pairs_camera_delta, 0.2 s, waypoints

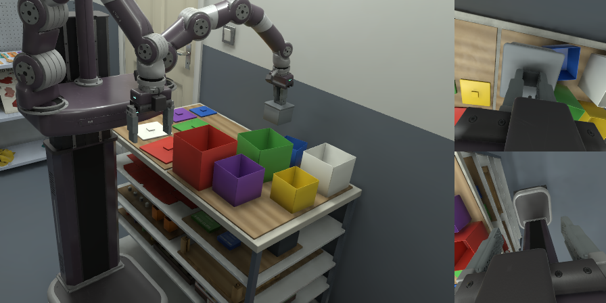R -203 -50 1096, -10 88 46, -74 24 -62, 94. L 220 -213 1730, 3 83 56, 66 40 -64, 24. Base. Camera 1619, 9 -88 -46

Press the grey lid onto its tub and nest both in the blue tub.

R: position x=-1 y=+1 z=-1 rotation rx=+0.1 ry=+0.1 rz=-0.1 | L: position x=+8 y=+2 z=-35 rotation rx=+0.5 ry=-4.9 rz=-2.5 grip=-24 | base forward=+0 left=+0 turn_left=+0.0
